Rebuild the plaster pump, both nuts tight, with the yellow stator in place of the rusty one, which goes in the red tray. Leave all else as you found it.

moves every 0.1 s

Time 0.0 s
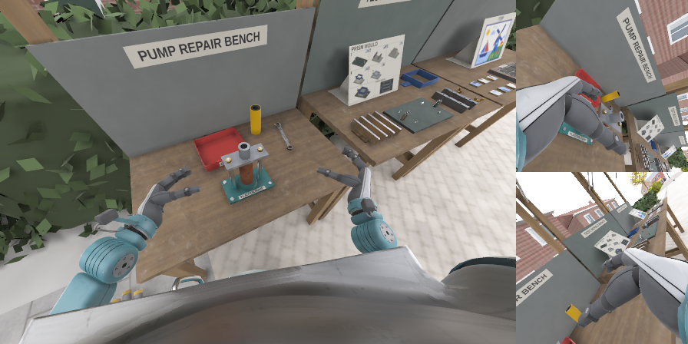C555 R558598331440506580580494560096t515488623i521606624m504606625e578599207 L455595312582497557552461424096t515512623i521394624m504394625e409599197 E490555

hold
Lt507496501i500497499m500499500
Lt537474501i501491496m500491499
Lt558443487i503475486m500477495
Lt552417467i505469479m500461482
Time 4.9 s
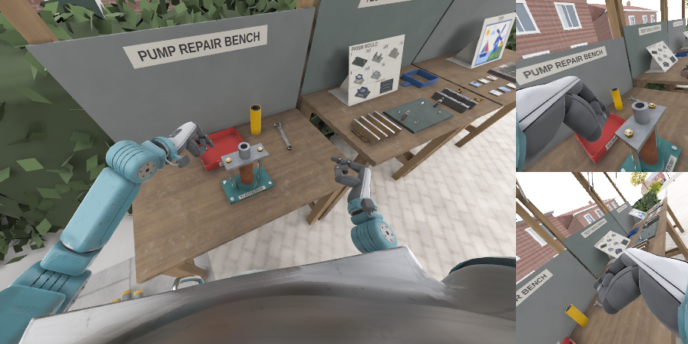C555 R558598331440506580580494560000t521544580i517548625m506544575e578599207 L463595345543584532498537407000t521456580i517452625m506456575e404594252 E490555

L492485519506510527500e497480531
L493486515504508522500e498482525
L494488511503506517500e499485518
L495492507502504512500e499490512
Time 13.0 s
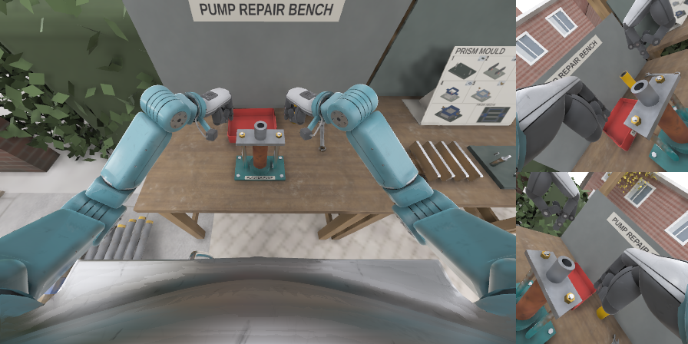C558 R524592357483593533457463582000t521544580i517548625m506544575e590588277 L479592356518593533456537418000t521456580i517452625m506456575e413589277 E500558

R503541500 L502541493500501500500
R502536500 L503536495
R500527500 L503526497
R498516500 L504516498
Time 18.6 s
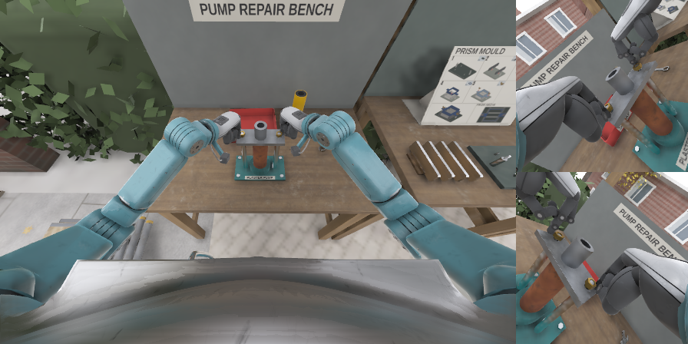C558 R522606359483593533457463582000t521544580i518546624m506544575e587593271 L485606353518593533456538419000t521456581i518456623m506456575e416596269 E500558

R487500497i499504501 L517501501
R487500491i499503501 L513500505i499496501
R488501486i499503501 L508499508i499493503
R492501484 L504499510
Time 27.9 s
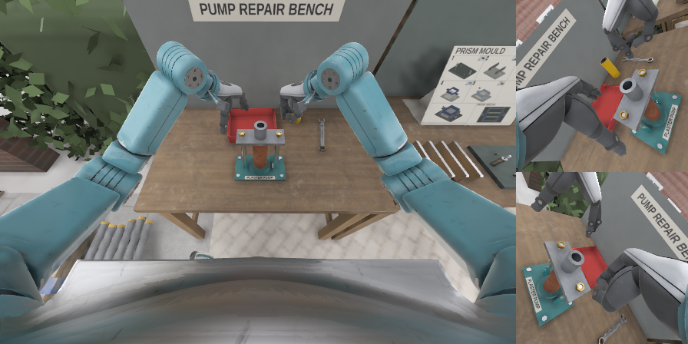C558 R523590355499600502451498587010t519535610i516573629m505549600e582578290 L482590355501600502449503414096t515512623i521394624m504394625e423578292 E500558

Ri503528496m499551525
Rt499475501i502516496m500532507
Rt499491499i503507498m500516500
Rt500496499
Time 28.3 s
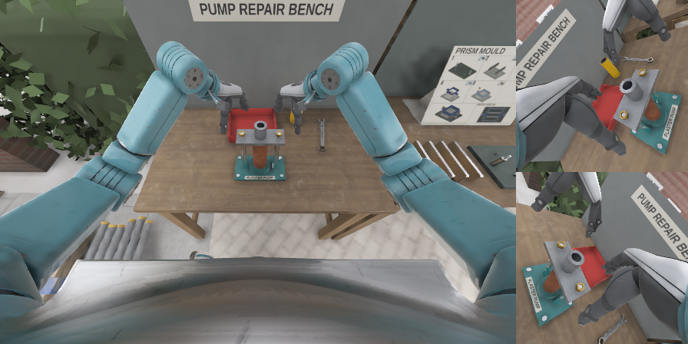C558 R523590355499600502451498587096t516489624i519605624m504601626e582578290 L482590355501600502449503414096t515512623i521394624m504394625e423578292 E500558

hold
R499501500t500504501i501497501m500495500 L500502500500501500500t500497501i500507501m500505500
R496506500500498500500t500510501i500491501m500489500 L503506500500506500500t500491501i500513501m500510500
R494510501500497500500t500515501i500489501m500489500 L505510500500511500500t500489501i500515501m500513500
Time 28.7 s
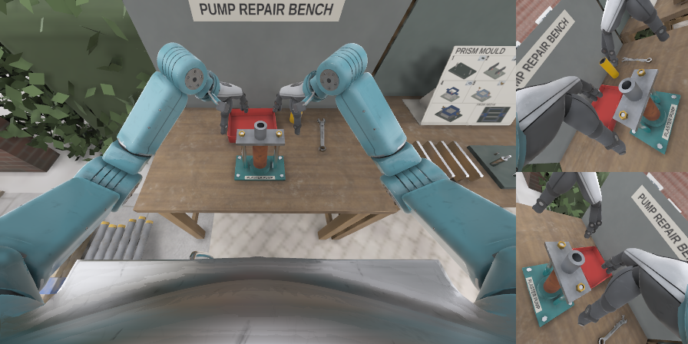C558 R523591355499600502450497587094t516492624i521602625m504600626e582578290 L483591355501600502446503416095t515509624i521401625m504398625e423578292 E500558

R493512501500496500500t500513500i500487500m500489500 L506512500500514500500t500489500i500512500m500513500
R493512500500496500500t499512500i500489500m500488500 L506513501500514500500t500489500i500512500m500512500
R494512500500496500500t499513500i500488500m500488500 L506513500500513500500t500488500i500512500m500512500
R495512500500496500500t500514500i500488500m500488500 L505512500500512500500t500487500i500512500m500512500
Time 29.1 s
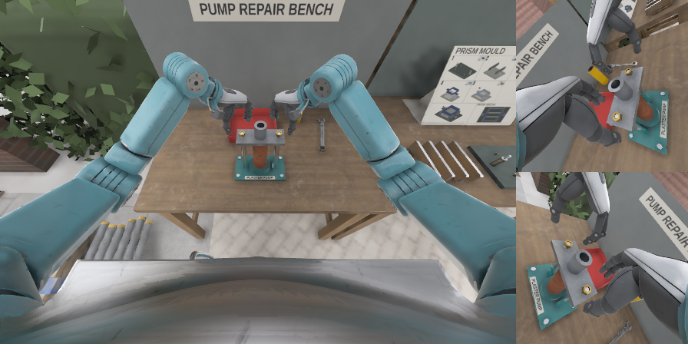C558 R520596355499600502445498584063t515508624i521587625m504586626e580580289 L486596355502600502430502428064t515495624i521417625m504414625e423579291 E500558

R496511500t500512500i500488500m500488500 L504511500500508500500t500488500i500512500m500512500
R498510500t500510500i500488500m500489500 L503510500500504499500t500489500i500505500m500511500
R499510501t500505499i500496499m500498499 L502509500t500491500i500504500m500505500
R499510500500499500500t500498500i500499500m500499500 L500509500500501500500t500497500i500502500m500504500
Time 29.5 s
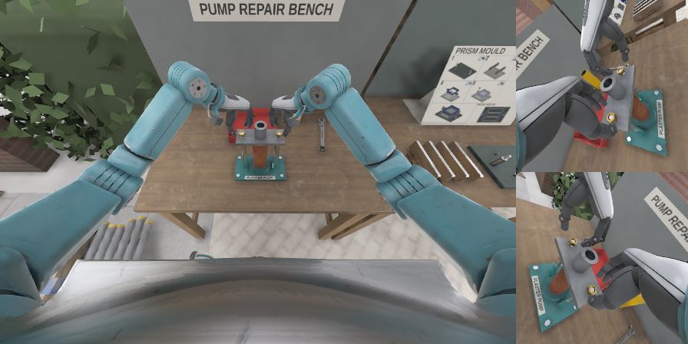C558 R519600355499600502443498582037t515521624i521573625m504574625e580582288 L487600355502600502425503434039t515481624i521427625m504427625e423580291 E500558

R499509500t500501500i500498500m500498500 L500509500t500497500
R500509500t501510498i500492499m500494499 L500510500t500497500i500503500
R501509500t500499500i500499500m500499500 L500509500t500501500i500501500
R500508500t500502500i500498500m500499500 L500508500t500499500i500499500
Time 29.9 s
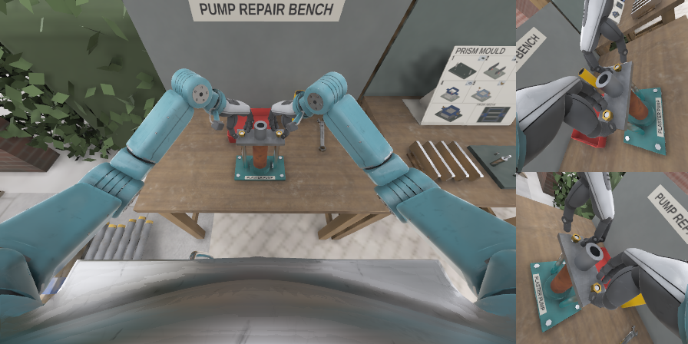C558 R519604355499600502443498582029t516526623i521569625m504571625e580583287 L487604355502600501424502435034t515478624i521430625m504428625e423581289 E500558

R500505500t500497501i500502501 Li500499500
L500502500
Ri500501500
hold
Rt500504500i500495500m500496500 Lt500496500i500504500m500503500
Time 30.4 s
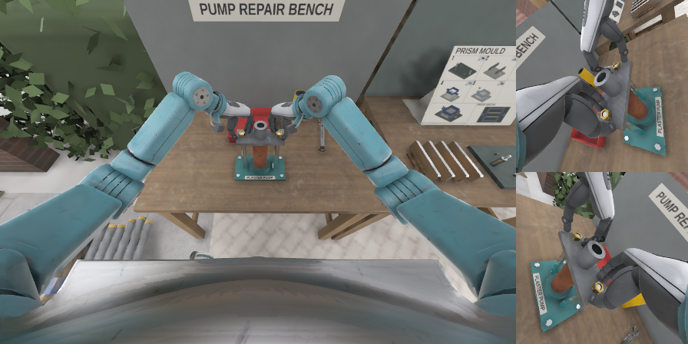C558 R519605355499600502443498582033t515523624i521571625m504571625e580583286 L487605356502600502424503435035t515478624i521429626m504428625e423582289 E500558

Rt500505500m500495500 Lt500495500i500505500m500505500
Ri500495500m500495500 Lt500495500i500506500
Rt500504500i500494500m500495500 Lt500495500i500506500m500505500
Rt500504500i500494500m500495500 Lt500496500i500506500m500505500
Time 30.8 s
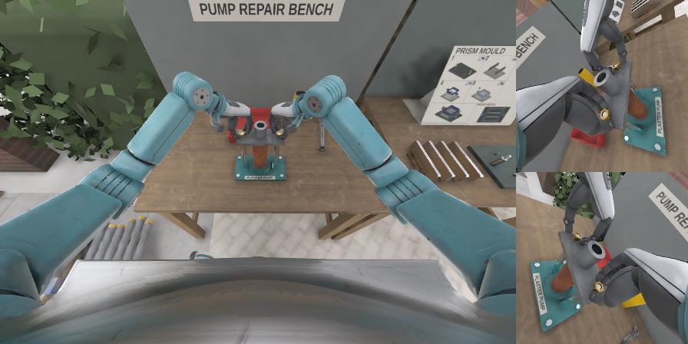C558 R519605355499600502443498582023t515527624i521565626m504566625e580583286 L487605356502600502424503435024t515473624i521435626m504434625e423582289 E500558

Ri500494500m500495500 Lt500496500i500506500m500505500
Rt500504500i500494500m500495500 Lt500496500i500501500m500505500
Rt500504500i500499500m500495500 Lt500496500m500505500
Rt500501500i500497499m500499500 Lt500498500m500505500
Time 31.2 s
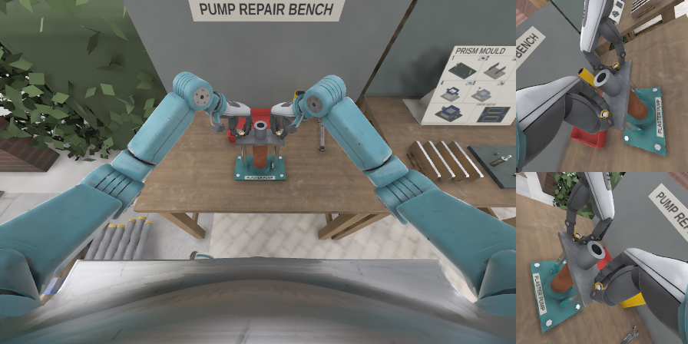C558 R519605355499600502443497582015t516530625i521561626m504561626e580583286 L487605355502600502424503435016t515469625i521437626m504439625e423582289 E500558

Rt500505499i500495498m500499499 Lt500498499i500504499m500500499
Rt500507497i499493497m500498498 Lt500494498i500508498m500501499
Rt500507498i499494498 Lt500491497i500509497
Rt500508498i499493498m500497499 Lt500493498i499506498
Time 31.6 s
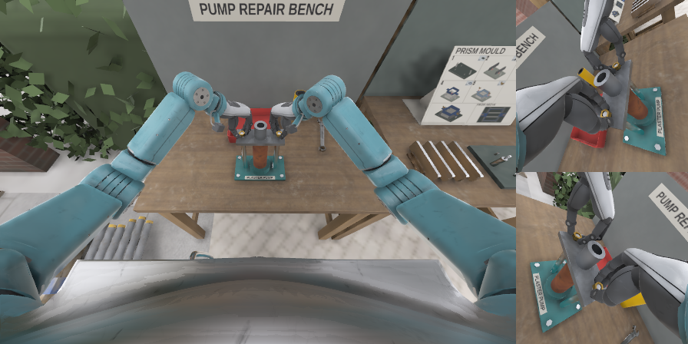C558 R519605355499600502443498582014t515531624i521560625m504561625e580583286 L487605356502600502424503435014t515468624i522439626m504440625e423581289 E500558

Lt501494498
R500499500t501508498i500492498 L500499500m500502499
R500496500m500497499 L500497500
R500493500 L500493500
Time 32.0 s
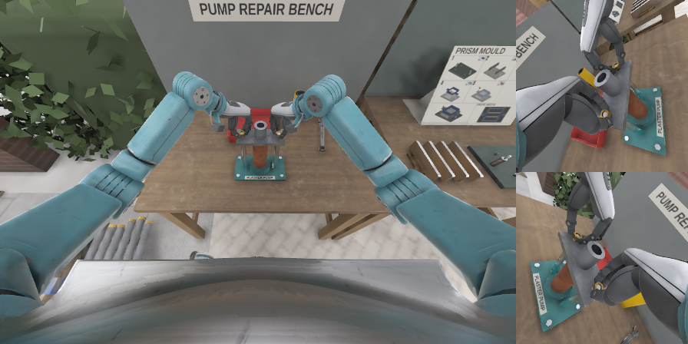C558 R518605355499600502443498582014t515531624i522560626m504560625e580583287 L487605355502600502424502435014t515468624i521439625m504440625e423581289 E500558

R500490500 L500489500
R503485500t501509498 L497486499500499500500
R511478499500501500500 L488485498500497500500
R522476497500502500500i499492498 L477487498500494500500
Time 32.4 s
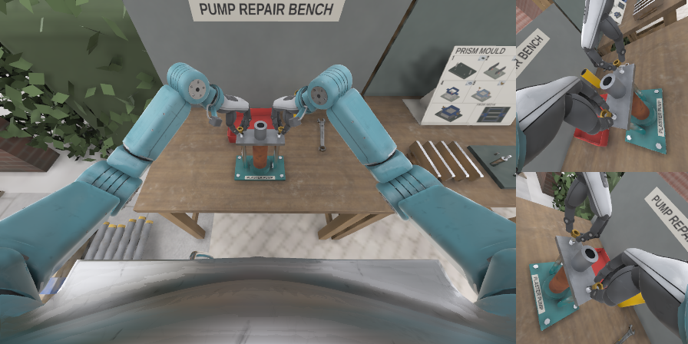C558 R520599355499600502443498582013t515531624i522560626m504560625e581581288 L485600355502600502426502433014t515468624i521439625m504440625e421580290 E500558

R536481495500503500500 L468494497500491500500
R544494495500504500500t501510497m500497499 L463506496500490500500
R540516496500503500500t502511497i499492497 L464519496500490500500
R530536497500502500500 L468531497500492500500
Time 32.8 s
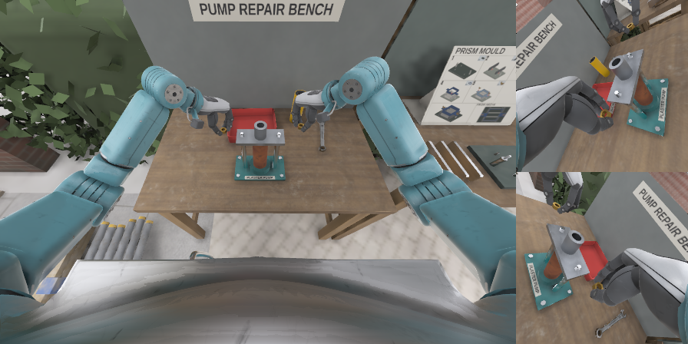C558 R536596353499600503447497585013t515531624i521559626m504560625e592581283 L471602354502600502436503424014t515468624i521439625m504440625e412582284 E500558

R522547497500502500500 L474541498500494500500
R518550498 L479546498500495500500
R516551498500501500500 L482548498500495501500
R516551498500501500500 L482548498500495501500
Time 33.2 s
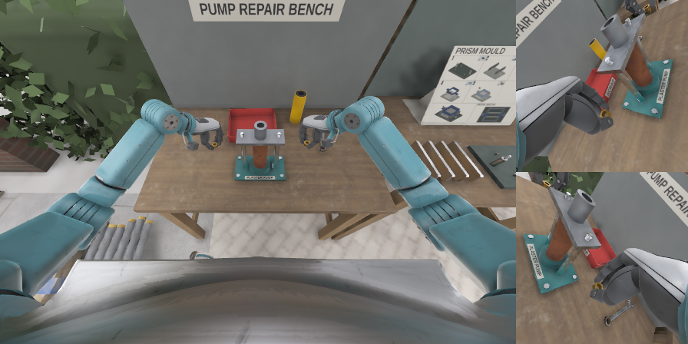C558 R545617352498600502449497586013t516531624i521560626m504560625e597587273 L461620353502600502442503419014t515468624i521439625m504440625e407588274 E500558

R516551498500502500500 L483548498500495500500
R516551498 L484548498500496500500
R515551498500501500500 L485546499500496500500
R513549498500501500500 L488544499500497500500
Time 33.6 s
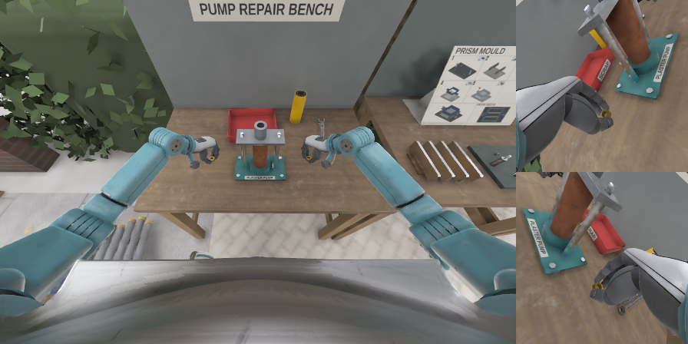C558 R551638352498600502450497587013t516531624i521560626m504560625e597591266 L454640352501600502447502415014t515468624i521439625m504440625e407592268 E500558

R508543499 L492538499500498500500
R504535500 L496533499
R501528500 L498526500
R500522500 L500521500
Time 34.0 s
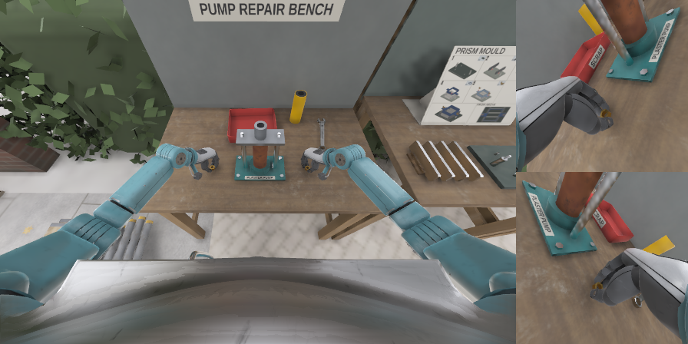C558 R554654351498600502451497587013t516531624i521560626m504560625e594594264 L452654352501600502449502414014t515468624i521439625m504440625e410595266 E500558

R500514500 L500513500
R500507500 L500507500
hold
Lt502492498i500507498
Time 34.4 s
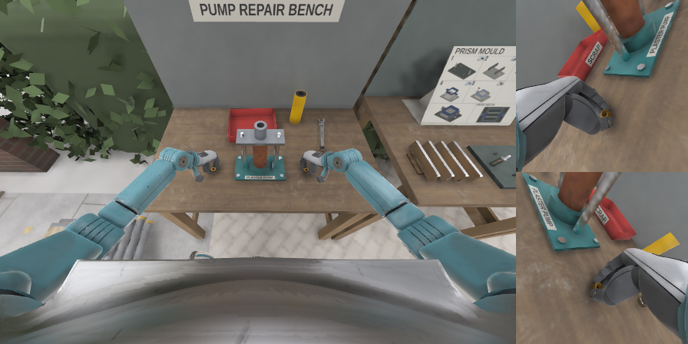C558 R554657352498600503451497587013t516531624i521560626m504560625e592595265 L452658353501600502449502414013t515468624i521439625m504440625e411595267 E500558

Lt502491498i500508498
hold
Rt500507498i500494498m501498499 Lt501494499i500505499
Rt500502500i500499500m500499500 Lt500499500i500501500m500501500
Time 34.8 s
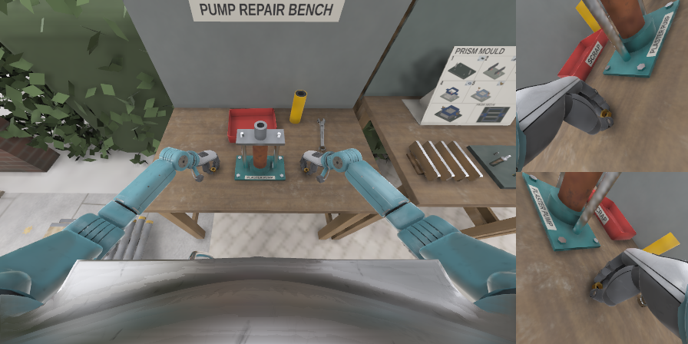C558 R554657352498600502451497587013t516531624i521560626m504560625e592595265 L452657353501600502449502414013t515468624i521439626m504440625e411595267 E500558

Rt500499500i500501500m500501500 Lt500501500i500499500m500499500
R500503499t500498500i500502500m500502500 Lt500502500i499498500m500498500
Rt500498500i500502500m500502500 Lt500502500i499497500m500497500
Rt500497500i500502500m500503500 Lt500503500i500497500m500497500
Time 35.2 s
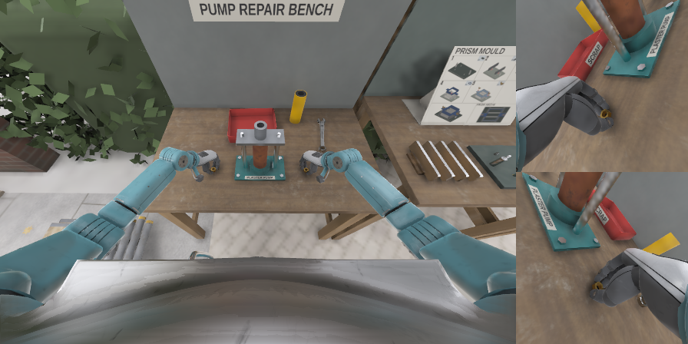C558 R554657352498600502451497587016t516531624i522562626m504562625e592595265 L452657353501600502449502414016t515469624i521438626m504438625e411595267 E500558

Rt500492500i499508499m500508499 Lt500509500i500491499m500492500
Rt500484500i499515498m500513499 Lt500517500i500484499m500487500
Rt500476500i499519499m500516500 Lt500526501i500476499m500483501
Rt500469499i500518500m500517501 Lt500532500i500481500m500482501
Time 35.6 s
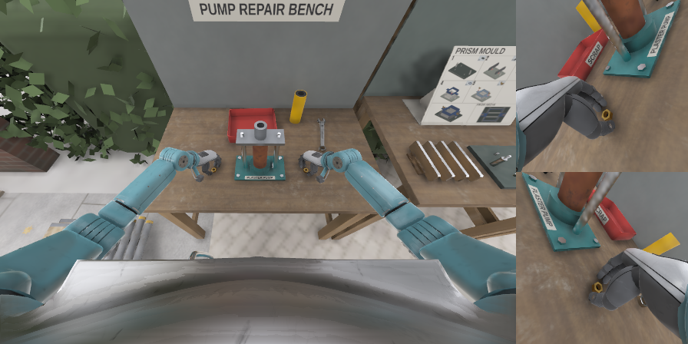C558 R553657352498600503451497587038t516521624i521576625m504574625e592595265 L452658353502600502449503414040t515479623i521423625m504426625e411595267 E500558

Rt500465497i500516500m500517500 Lt501529498i500490500
Rt500467495i500513500m500515500 Lt501523497i500498500
Rt502476495 Lt500514498i500501501
Rt500497500m501507500 Lt499495502
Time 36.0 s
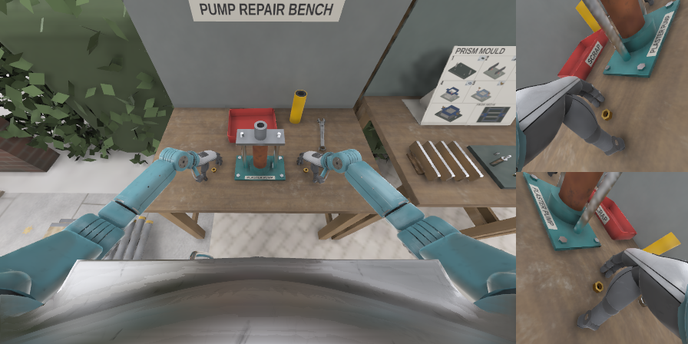C558 R554658351498600502451497587094t516483620i521593625m504591625e592595265 L452658352501600502449503414080t516509622i521413625m504415625e411595267 E500558

Rt499513504m501505500 L500502499t499489502
Rt498517504m501505500 Lt500489502
Rt499510503 Lt500491501
Rt500509502i500497500m500499500 Lt500492501
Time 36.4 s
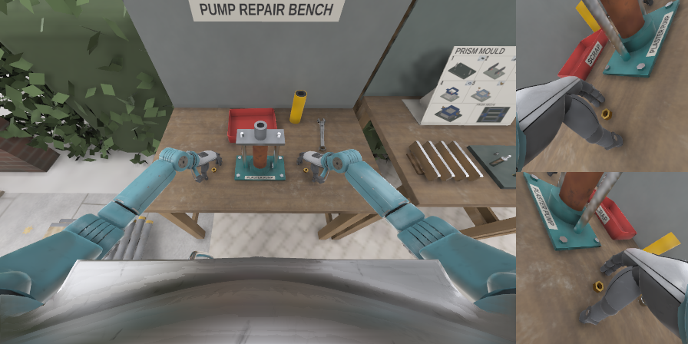C558 R554658351498600502451497587087t515493623i521594625m505596625e592595265 L452658352501600502449502414073t515501624i521413626m504414625e411595267 E500558

Ri501500500m499498500
Rt500508501 Lt500493501
Rt500508501
Rt500508500i500501500 Lt500495501m501501500
Rt500508500 Lt501486500i500507499m501504499
Lt501474499i500515499m501508499
